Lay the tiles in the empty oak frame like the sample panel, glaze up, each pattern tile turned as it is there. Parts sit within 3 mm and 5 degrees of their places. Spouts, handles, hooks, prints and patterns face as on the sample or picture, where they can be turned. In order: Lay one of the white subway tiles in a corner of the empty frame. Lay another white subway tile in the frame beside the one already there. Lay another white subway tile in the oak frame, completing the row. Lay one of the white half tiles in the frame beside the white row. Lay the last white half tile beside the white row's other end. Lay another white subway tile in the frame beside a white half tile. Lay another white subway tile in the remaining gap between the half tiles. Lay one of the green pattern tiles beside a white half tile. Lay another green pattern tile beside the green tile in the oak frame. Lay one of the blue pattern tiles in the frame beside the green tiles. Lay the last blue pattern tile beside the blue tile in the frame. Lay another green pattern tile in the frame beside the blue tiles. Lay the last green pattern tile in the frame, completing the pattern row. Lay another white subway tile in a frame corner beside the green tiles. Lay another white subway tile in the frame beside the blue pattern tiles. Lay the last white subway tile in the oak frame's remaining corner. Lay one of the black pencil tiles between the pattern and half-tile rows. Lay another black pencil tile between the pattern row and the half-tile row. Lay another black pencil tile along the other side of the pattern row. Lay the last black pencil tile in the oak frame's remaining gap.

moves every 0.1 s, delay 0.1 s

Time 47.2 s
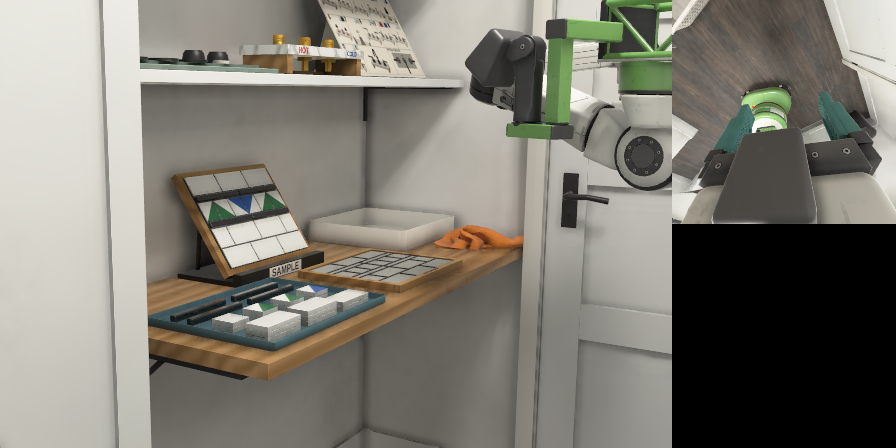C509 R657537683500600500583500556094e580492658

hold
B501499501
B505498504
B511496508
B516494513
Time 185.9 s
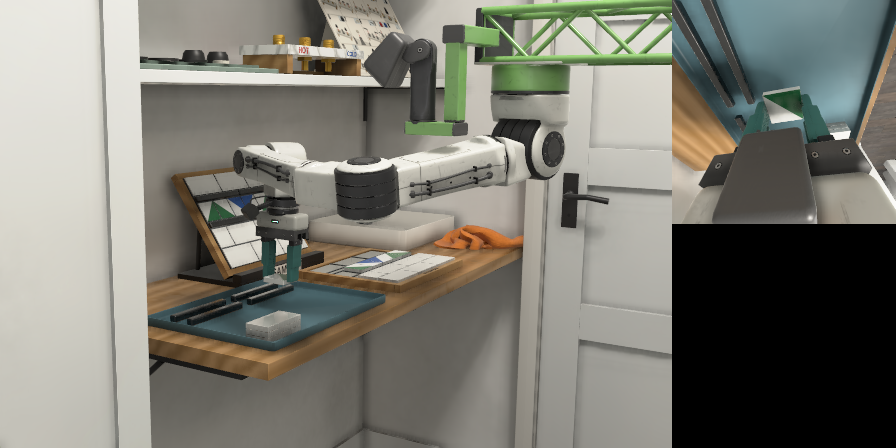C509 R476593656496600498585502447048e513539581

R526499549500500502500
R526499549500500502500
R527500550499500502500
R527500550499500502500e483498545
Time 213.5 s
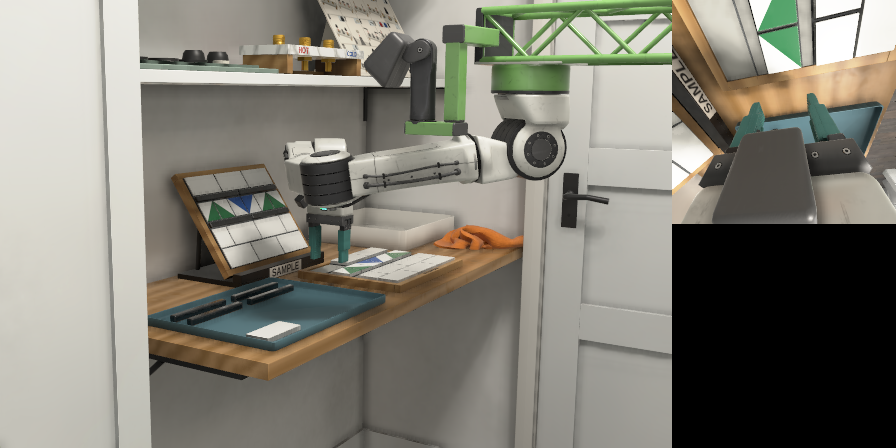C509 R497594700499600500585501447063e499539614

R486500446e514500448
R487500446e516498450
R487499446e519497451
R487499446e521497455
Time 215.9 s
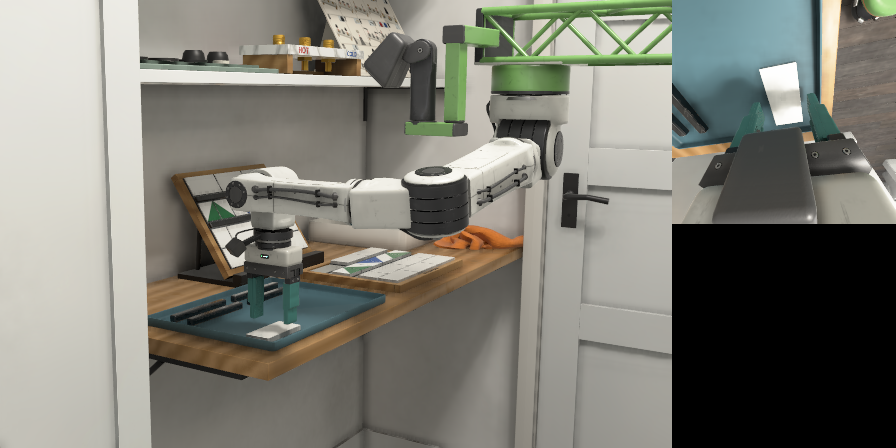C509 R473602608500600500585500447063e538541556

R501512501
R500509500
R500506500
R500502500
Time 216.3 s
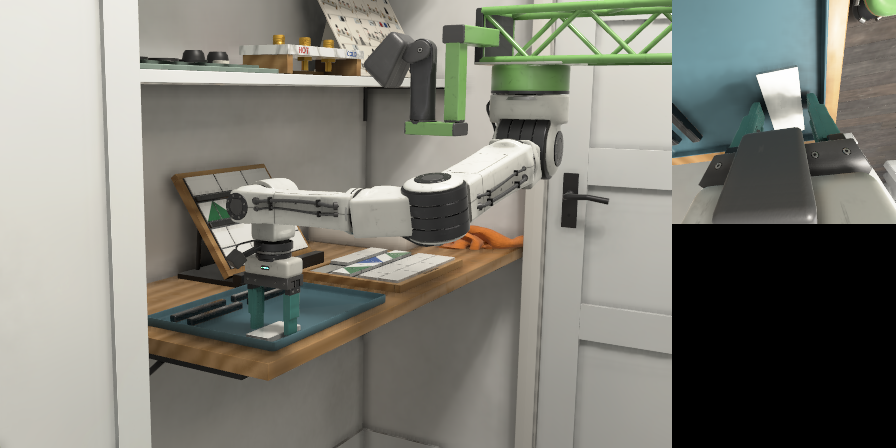C509 R474606608500600500585500447063e538543556

hold
R500499500500500500460
R500499500500500500460
R500500500500500500460
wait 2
R500499500500500500460
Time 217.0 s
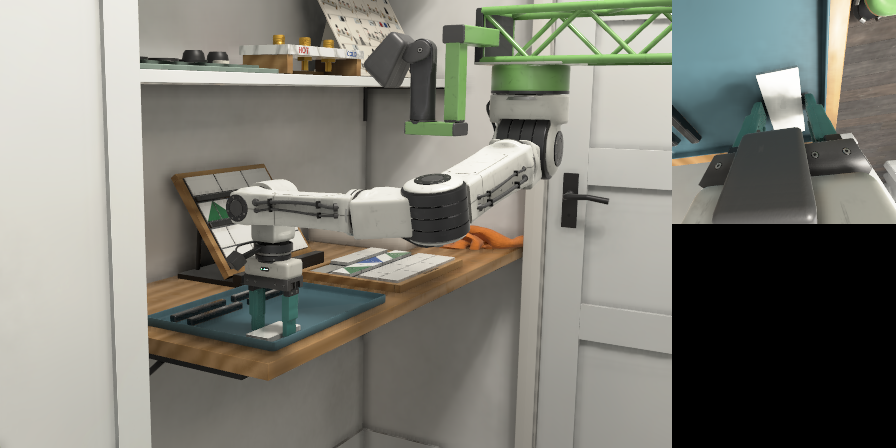C509 R474607608500600500585500447049e538543556

R500499500500500500490
R500499500500500500490
R500499500500500500490
R500493500
R501486502
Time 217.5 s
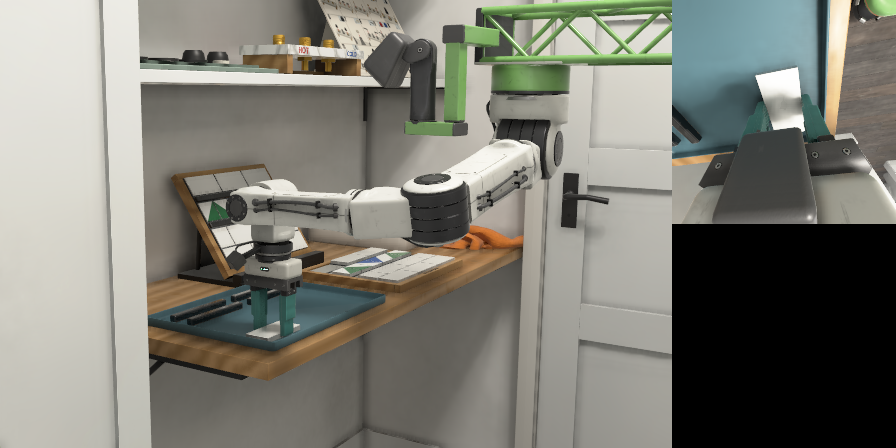C509 R474606608500600500585500447048e538543556

R503477510
R504471521
R506474536499500499500e480486512
R509483547e474488518
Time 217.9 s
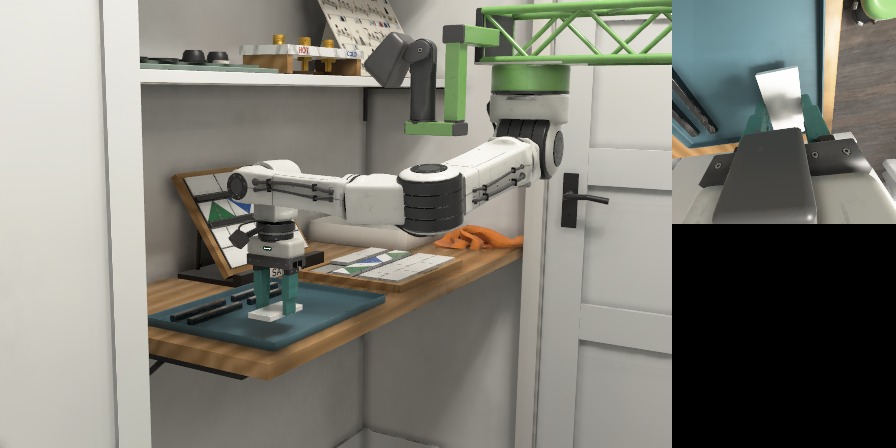C509 R475597614500600500585500447048e536539557

R510492553499500499500
R511497554499500499500
R511499555e471508531
R510499555499500500500e471508534
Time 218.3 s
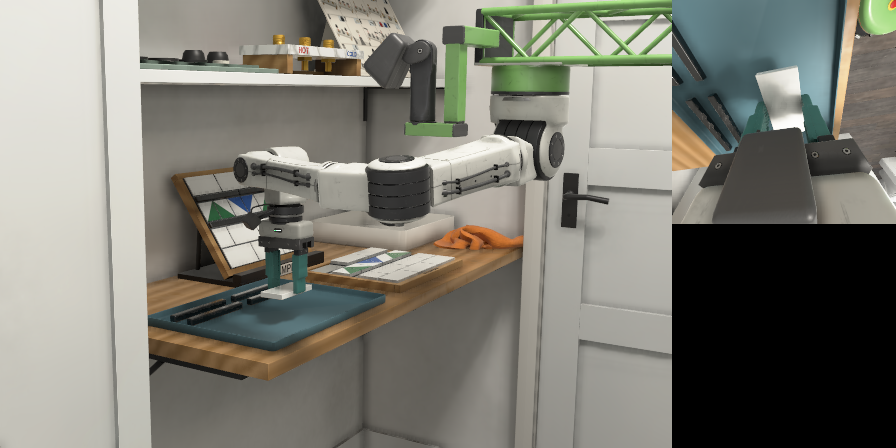C509 R479594638501600498585498447048e522538569

R510500554499500500500
R511500554
R511499555499500499500
R510499555
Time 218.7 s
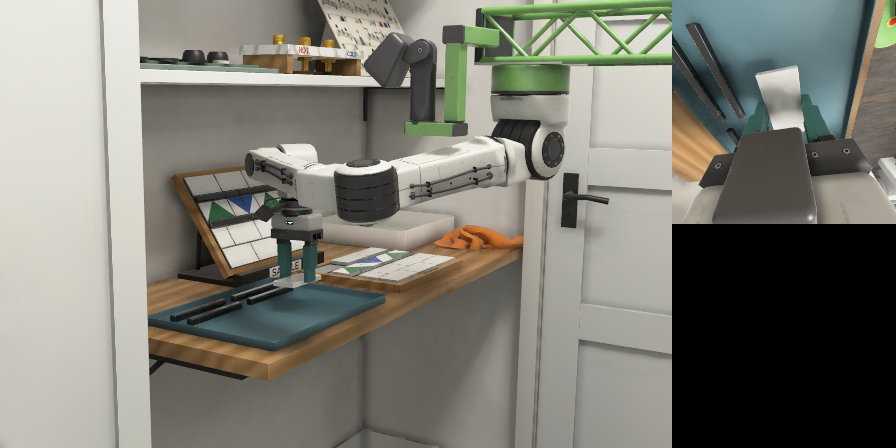C509 R483594658501600496585497447048e513540581

R510500554e477499547
R510500554499500500500e480498547
R510499554e482498551
R511499555499500500500e485499552
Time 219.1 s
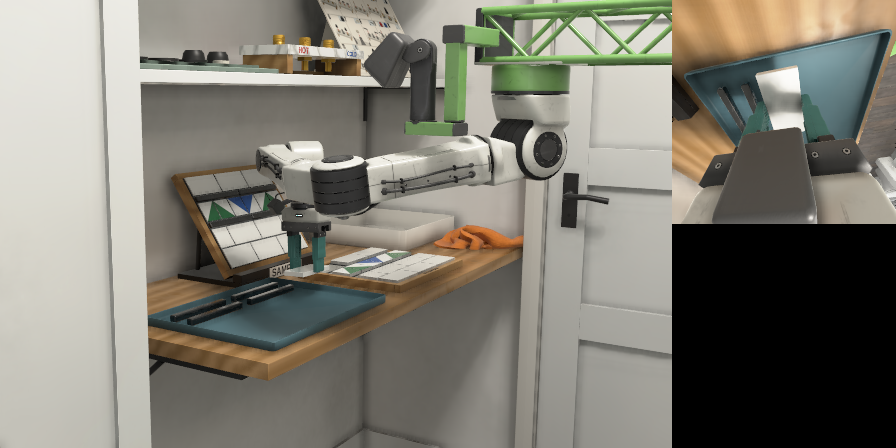C509 R488594684502600494585495447048e501540606

R511499554e488498553
R510499554499500499500e492499552
R510500554e495498554
R511500554
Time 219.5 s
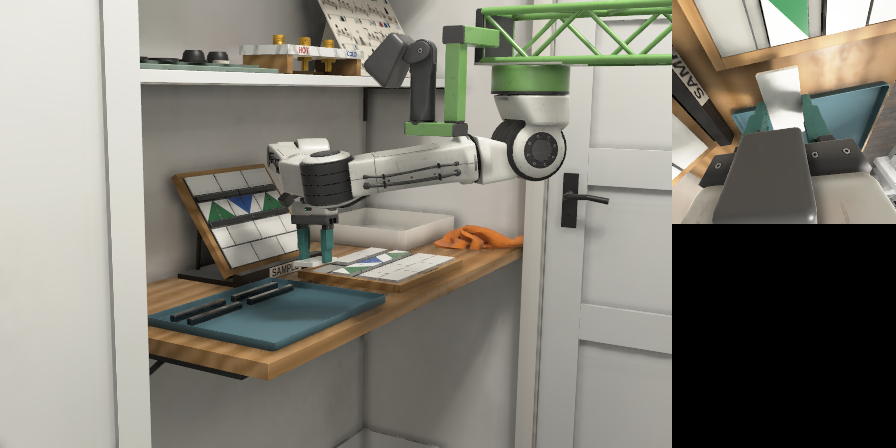C509 R492594703504600493585493447048e498539623

R510501553500500500500
R509501550499500500500
R508504543
R507506533
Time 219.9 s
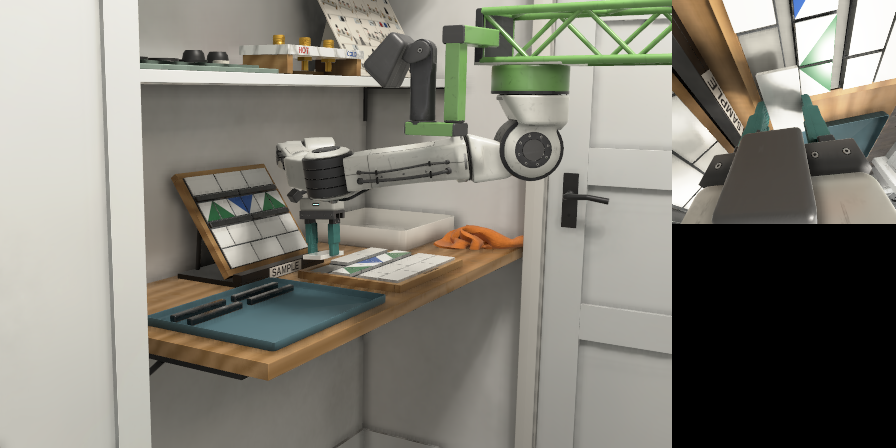C509 R496594725504600491585492447048e499539645

R504508519
R501509507
R500506501
hold
